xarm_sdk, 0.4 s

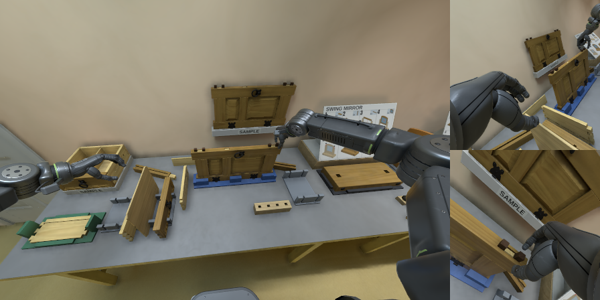R 641 -299 257, 0 -1 -100, 100 -3 0, 20, tips 13 17 104, 13 62 105, 5 36 62, -8 34 55, -18 33 50. L 497 331 303, 15 -55 -82, -83 38 -40, 35, tips 13 -16 104, 17 -63 105, 3 -64 105, -10 -64 102, -23 -66 92. Base. Head -5 43. Camera 137 -7 712, 73 -7 -68, -9 -100 0
right.set_servo_cartesian([641.4, -299.5, 256.8, -179.8, 0.6, 88.4])
right.set_gripper_position(206)
right.move_thumb(12.8, 17.0, 104.4)
right.move_index(12.6, 61.8, 105.4)
right.move_middle(5.4, 36.4, 62.0)
right.move_ring(-8.0, 34.1, 55.2)
right.move_little(-17.7, 32.7, 49.8)
left.set_servo_cartesian([497.2, 330.7, 302.9, -153.9, -23.6, -125.9])
left.set_gripper_position(369)
left.move_thumb(12.9, -15.6, 104.5)
left.move_index(17.4, -62.9, 104.9)
left.move_middle(3.5, -63.5, 105.2)
left.move_ring(-10.3, -63.6, 102.0)
left.move_little(-23.4, -65.5, 91.6)
base.move(0.0, 0.0, 0.0)
head.move(-5.2, 43.0)

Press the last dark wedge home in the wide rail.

right.set_servo_cartesian([619.2, -297.6, 265.6, -179.9, 0.1, 88.4])
right.set_gripper_position(208)
right.move_thumb(12.9, 17.0, 104.4)
right.move_index(12.6, 62.2, 105.4)
right.move_middle(5.4, 36.6, 61.9)
right.move_ring(-8.0, 34.4, 55.3)
right.move_little(-17.4, 32.6, 49.8)
left.set_gripper_position(371)
left.move_thumb(12.7, -15.1, 104.5)
left.move_index(17.3, -62.6, 104.9)
left.move_middle(3.6, -64.1, 105.1)
left.move_ring(-10.3, -63.0, 102.0)
left.move_little(-23.3, -64.9, 91.6)
base.move(0.1, 0.0, 0.0)
